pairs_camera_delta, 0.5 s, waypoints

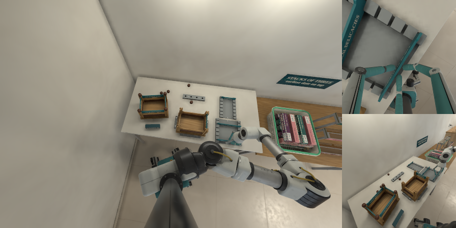R 493 231 1086, 0 38 92, -15 91 -38, 21, tips 0 -17 199, 15 9 200, -14 9 200. Base. Camera 1133, -1 -39 -92

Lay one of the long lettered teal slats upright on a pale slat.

position x=+1 y=-1 z=+3 rotation rx=+0.0 ry=+0.4 rz=-0.2 grip=-19 thumb thumb_x=+0 thumb_y=+10 thumb_z=+0 index index_x=-9 index_y=-5 index_z=+0 middle middle_x=+8 middle_y=-5 middle_z=+0 | base forward=+0 left=+0 turn_left=+0.0
